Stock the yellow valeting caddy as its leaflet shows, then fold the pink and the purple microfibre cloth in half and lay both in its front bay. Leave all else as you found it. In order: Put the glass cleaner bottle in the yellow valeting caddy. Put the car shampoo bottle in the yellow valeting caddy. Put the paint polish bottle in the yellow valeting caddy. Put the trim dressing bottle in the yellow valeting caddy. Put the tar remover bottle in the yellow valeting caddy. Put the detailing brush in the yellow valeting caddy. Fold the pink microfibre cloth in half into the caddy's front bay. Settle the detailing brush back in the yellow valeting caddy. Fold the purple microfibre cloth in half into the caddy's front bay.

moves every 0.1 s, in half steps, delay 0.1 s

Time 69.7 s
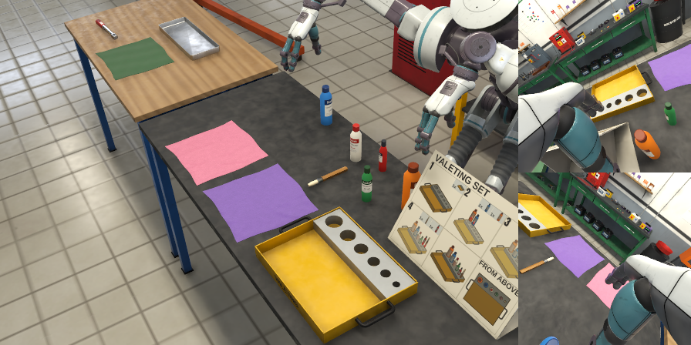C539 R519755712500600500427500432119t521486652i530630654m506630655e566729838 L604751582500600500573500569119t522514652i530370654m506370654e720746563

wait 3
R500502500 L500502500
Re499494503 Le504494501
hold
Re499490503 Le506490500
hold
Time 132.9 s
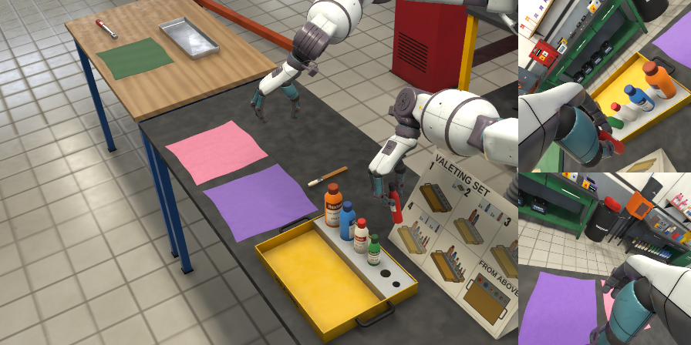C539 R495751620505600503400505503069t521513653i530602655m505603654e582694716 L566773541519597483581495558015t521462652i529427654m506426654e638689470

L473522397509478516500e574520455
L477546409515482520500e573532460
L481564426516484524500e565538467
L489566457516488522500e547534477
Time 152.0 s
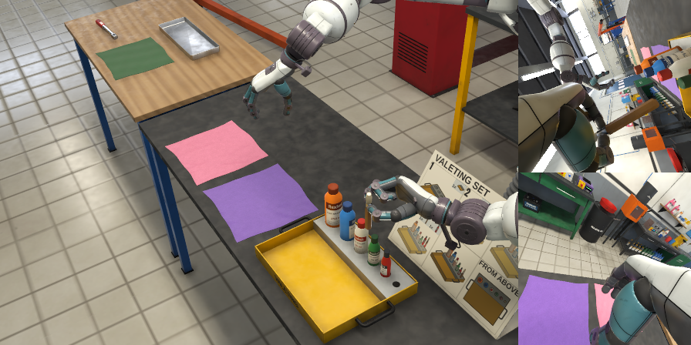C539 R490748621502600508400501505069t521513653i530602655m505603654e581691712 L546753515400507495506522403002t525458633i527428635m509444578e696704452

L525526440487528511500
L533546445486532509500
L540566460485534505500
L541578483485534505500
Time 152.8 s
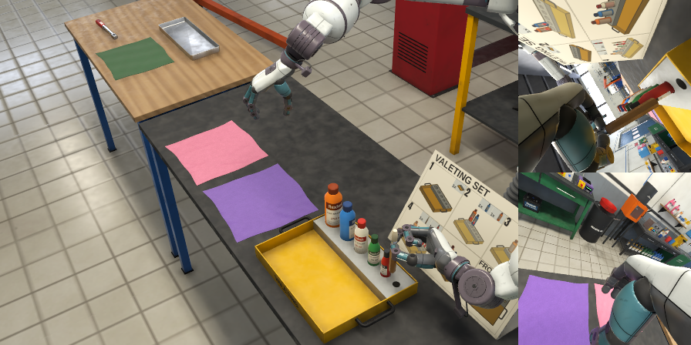C539 R490748621502600508400501505069t521513653i530602655m505603654e581691712 L561779509407502537463501407002t525458633i527428635m509444578e690708453

L503514510
hold
hold
hold
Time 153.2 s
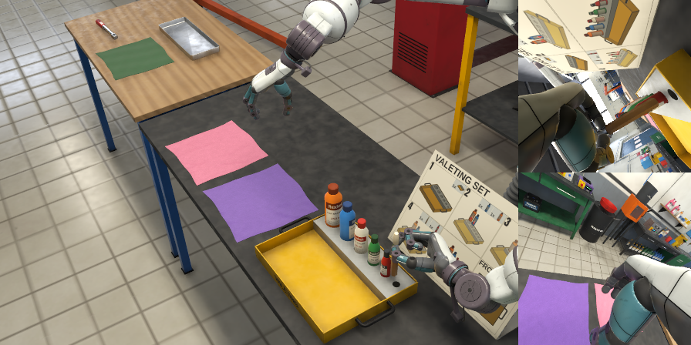C539 R490748621502600508400501505069t521513653i530602655m505603654e581691712 L561780510408502540460500408002t525458633i527428635m509444578e689708453

hold
L502510487499502498500
L505518477
L505520482499500498500
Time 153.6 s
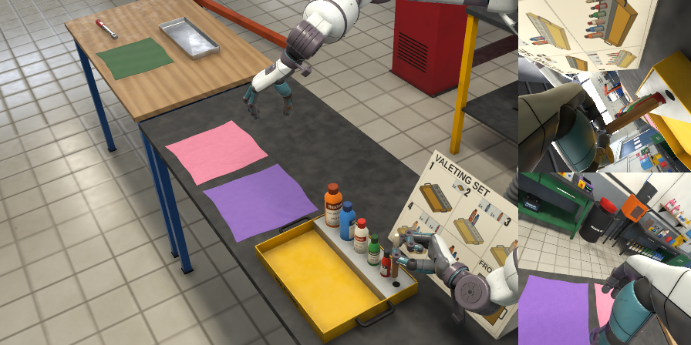C539 R490748621502600508400501505069t521513653i530602655m505603654e581691712 L562783507409503540460500409002t525458633i527428635m509444578e688708453

L501518491
L499512498
hold
hold
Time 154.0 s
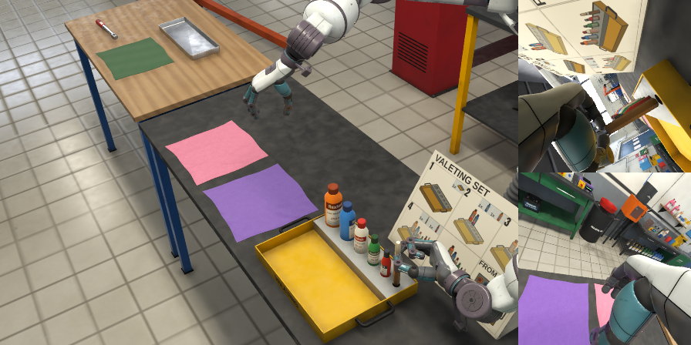C539 R490748621502600508400501505069t521513653i530602655m505603654e581691712 L562785506409504540460500408002t525458633i527428635m509444578e687709453

hold
hold
L502504499
L502510499
L500514500
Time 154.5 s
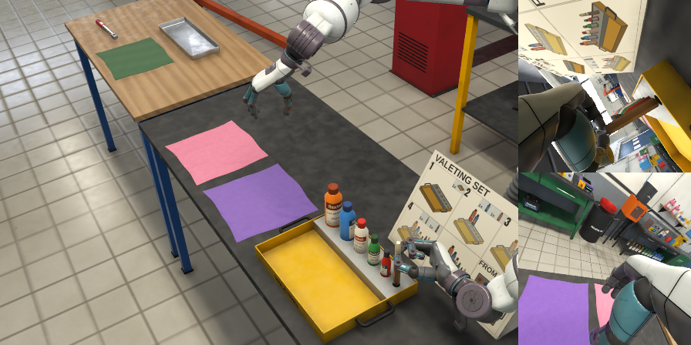C539 R490748621502600508400501505069t521513653i530602655m505603654e581691712 L562786506408504540460500408002t525458633i527428635m509444578e687709453

hold
L500504500
hold
hold
L500514500
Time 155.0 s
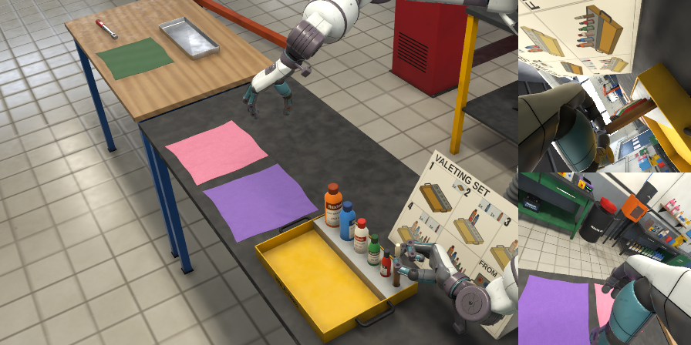C539 R490748621502600508400501505069t521513653i530602655m505603654e581691712 L562787506408504540460500408002t525458633i527428635m509444578e686710453

L500532500
L500540500
L500536500
L500520500
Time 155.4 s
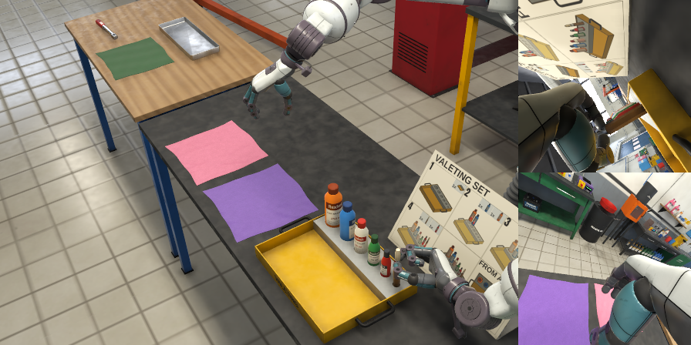C539 R490748621502600508400501505069t521513653i530602655m505603654e581691712 L562795506409504540460500409002t525458633i527428635m509444578e682712454

hold
hold
hold
Lt501496499i501504498
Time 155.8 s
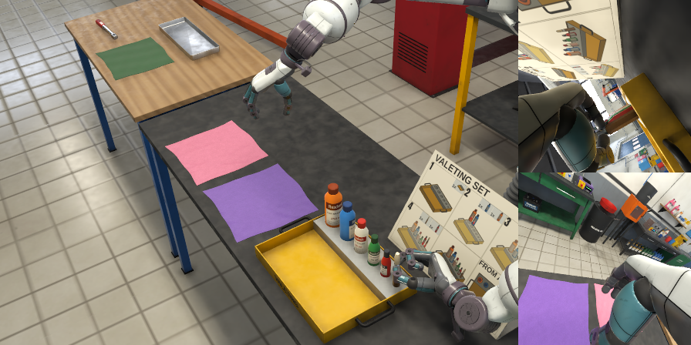C539 R490748621502600508400501505069t521513653i530602655m505603654e581691712 L562795506408504540460500408002t525458633i527428635m509444578e682713454

Lt500499500i500501500
Lt500501500i500499500
hold
Lt500501500
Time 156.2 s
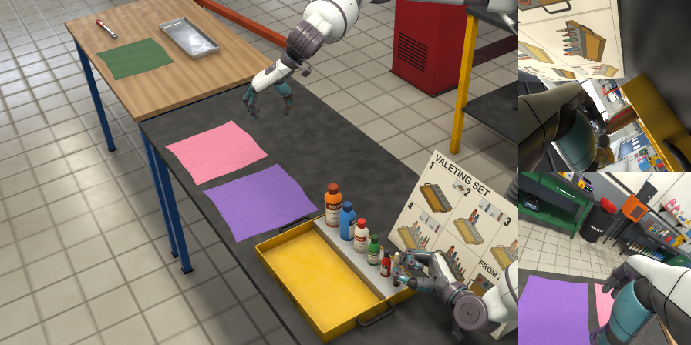C539 R490748621502600508400501505069t521513653i530602655m505603654e581691712 L562795506408504540460500408003t524459633i527427636m509444578e682713454

Lt500501500i500499500
Lt500503500i499497500
Lt500508500i499491499m500501504
Lt500510500i499489500m500502509
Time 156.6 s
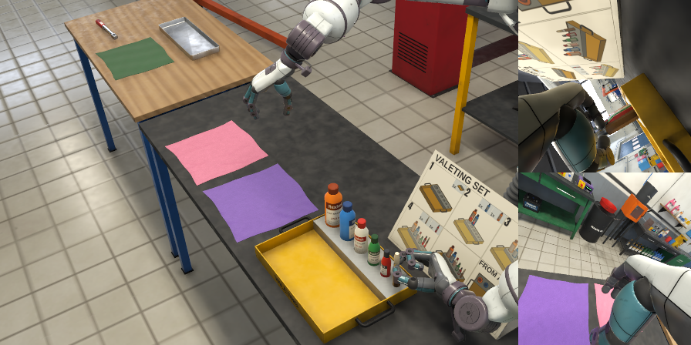C539 R490748621502600508400501505069t521513653i530602655m505603654e581691712 L562795506408504540460500408006t524461633i526424635m509444579e682713454

Lt500510500i499489500m500502509
Lt500510502i499490500m500501509
Lt498511507i498490505m500500506
Lt496511512i498492508
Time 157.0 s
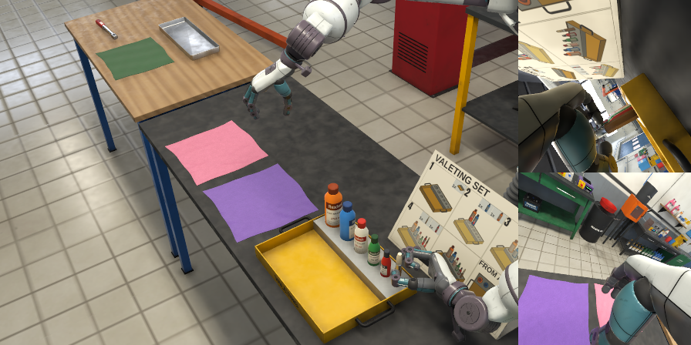C539 R490748621502600508400501505069t521513653i530602655m505603654e581691712 L562795506408504540460500408027t524475636i525409636m509446591e682713454

Lt495509514i497493512m500499502
Lt497503508
Lt499501503i499496506
Lt501501500
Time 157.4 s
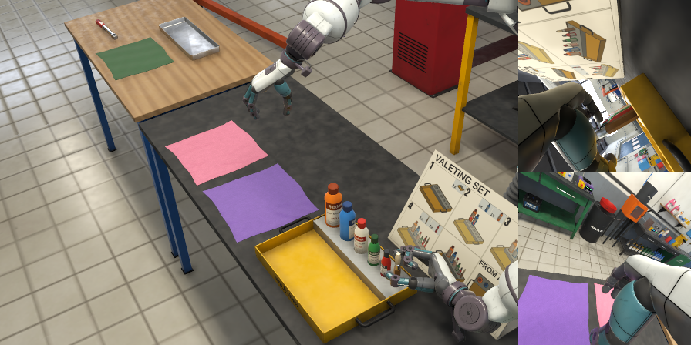C539 R490748621502600508400501505069t521513653i530602655m505603654e581691712 L562795506408504540460500408040t520484648i522402648m509446593e682713454

Lt500501500i500498501
Lt502501500
Lt501501500
L500498500
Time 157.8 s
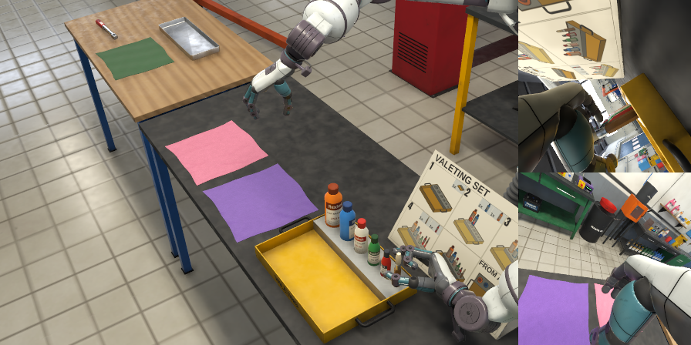C539 R490748621502600508400501505069t521513653i530602655m505603654e581691712 L562795506408504540460500408042t521485648i522399649m509445593e682713454

hold
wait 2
L502498499
L517496493
L533492485
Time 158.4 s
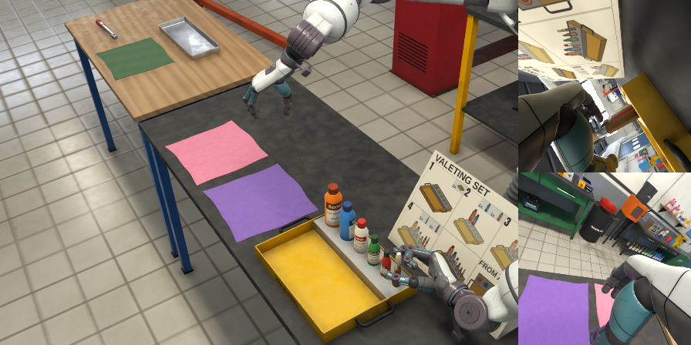C539 R490748621502600508400501505069t521513653i530602655m505603654e581691712 L563795506409504540460500408042t522485648i522399649m509445593e683712454

L540484481504498499500
L532472483508496499500
L501454489516492499500
L466438498524490497500
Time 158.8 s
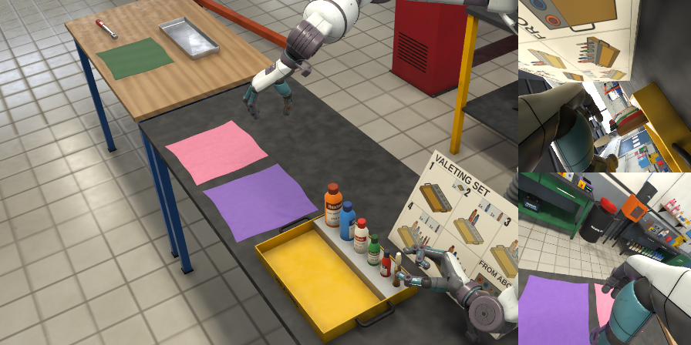C539 R490748621502600508400501505069t521513653i530602655m505603654e581691712 L570790502407503538462504407042t522485648i522399649m509445593e691709453

L439432507530486495500
L431438516532484494500
L435446519532482494500
L439452519532480494500
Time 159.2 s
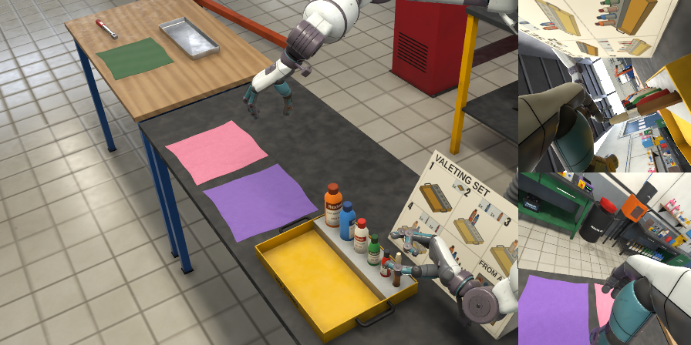C539 R490748621502600508400501505069t521513653i530602655m505603654e581691712 L557776504404499528473526407042t522485648i522399649m509445593e687710453

L443458520532480494500
L448464521531480492500
L448470523530478488500e474502504
L451474524529478486500
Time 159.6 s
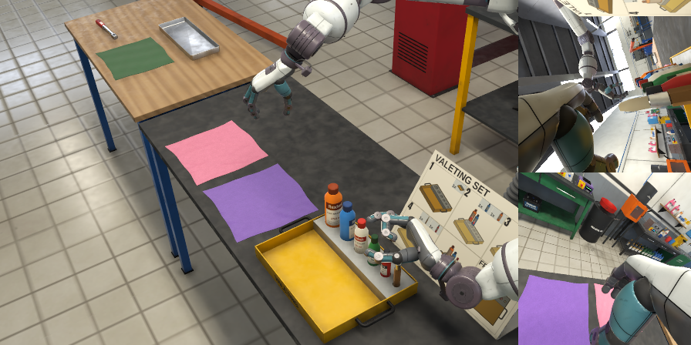C539 R490748621502600508400501505069t521513653i530602655m505603654e581691712 L543766508401501512491551415042t522485648i522399649m509445593e682711454

L454474525529478486500
L455474525529478486500
L455478525527478485500
L455482525526478483500
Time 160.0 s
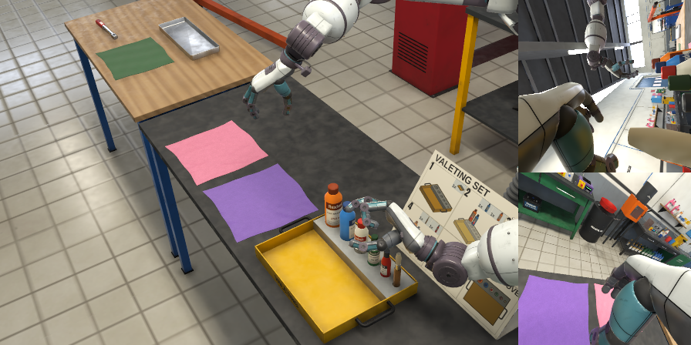C539 R490748621502600508400501505069t521513653i530602655m505603654e581691712 L534762511400509499507567426042t522485648i522399649m509445593e677712455

L459486528526480481500
L459486530523480480500
L459486528522480478500
L459490530522480476500
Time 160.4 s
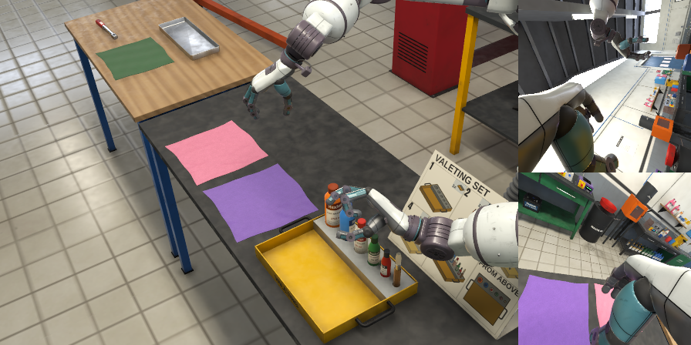C539 R490748621502600508400501505069t521513653i530602655m505603654e581691712 L525759516404525488527577442042t522485648i522399649m509445593e671714457

L460494532522480476500e457494511
L460496534521480474500e452494515
L460496534519480473500e449494518
L461502536519482473500e445492520
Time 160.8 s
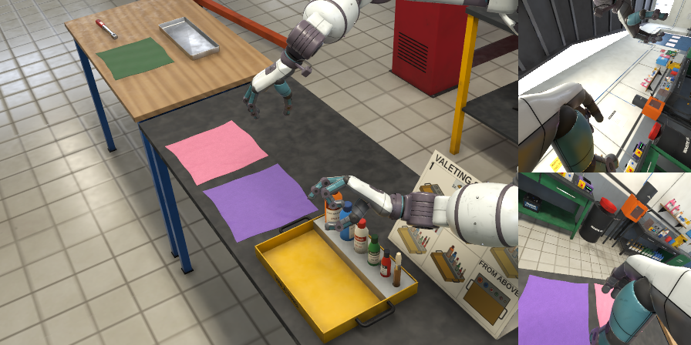C539 R490748621502600508400501505069t521513653i530602655m505603654e581691712 L516758522412544480548579461042t521485648i522399649m509445593e661713460

L463506535518482471500
L463510537518482471500
L462512539518482471500
L465518543517484469500
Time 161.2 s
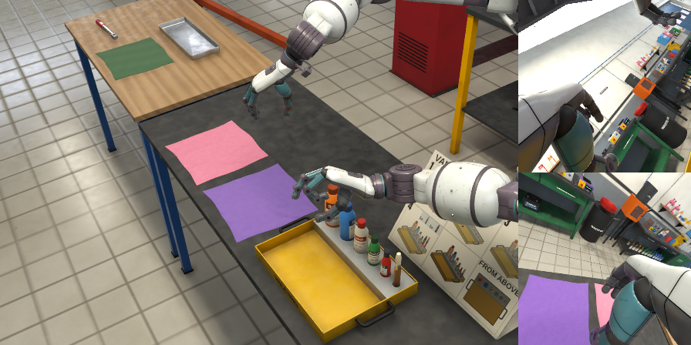C539 R490748621502600508400501505069t521513653i530602655m505603654e581691712 L508761530426564478567571480042t521485648i522399649m509445593e648711465

L468522544515486468500
L468528546515484468500e427480542
L468536550515484468500e425482549
L467540555515486468500e427488553
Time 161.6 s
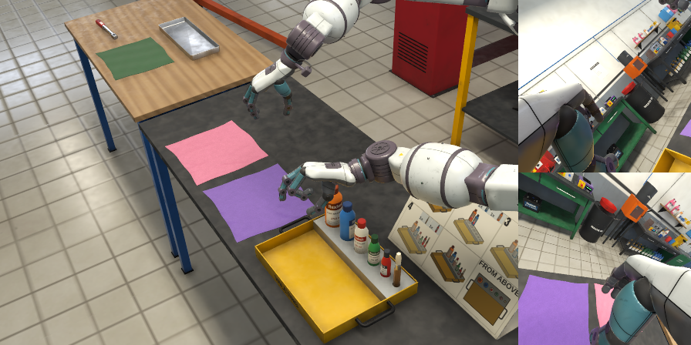C539 R490748621502600508400501505069t521513653i530602655m505603654e581691712 L502767539446581480583555497042t521485648i522399649m509445593e633708474

L468548558515486468500e426496557
L471556562514488470500e429504560
L477550553511490475500e444506554
L483534539509492482500
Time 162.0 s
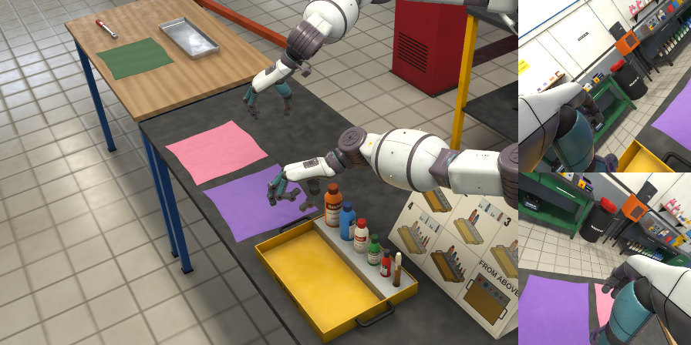C539 R490748621502600508400501505069t521513653i530602655m505603654e581691712 L495780553469594486594533512042t521485648i522399649m509445593e618708486

L494520521
hold
L501496497500500500500
L499496498
